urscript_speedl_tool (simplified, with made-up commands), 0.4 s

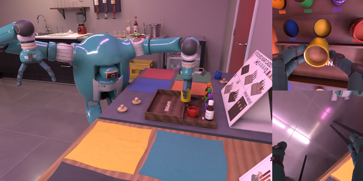R -471 293 856, 0 100 0, 93 0 37, 126, tips 0 -75 146, 12 74 147, -12 74 147. L 241 390 899, 4 99 14, -36 15 -92, 42, tips 0 30 145, 12 -30 146, -12 -29 146. Base. Camera 485, -1 38 92, 100 2 0

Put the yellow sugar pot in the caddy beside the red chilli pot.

right: speedl(in_tool([0.000, 0.000, 0.000, 0.00, 0.00, 0.00]), a=5)
right: rq_move(0)
right: set_thumb([0.000, 0.000, 0.000])
right: set_index([0.000, 0.000, 0.000])
right: set_middle([0.000, 0.000, 0.000])
left: speedl(in_tool([0.079, 0.006, 0.021, 0.00, 0.00, 0.00]), a=5)
left: rq_move(199)
left: set_thumb([0.000, 0.000, 0.000])
left: set_index([0.000, 0.000, 0.000])
left: set_middle([0.000, 0.000, 0.000])
set_base([0.000, 0.000, 0.000])
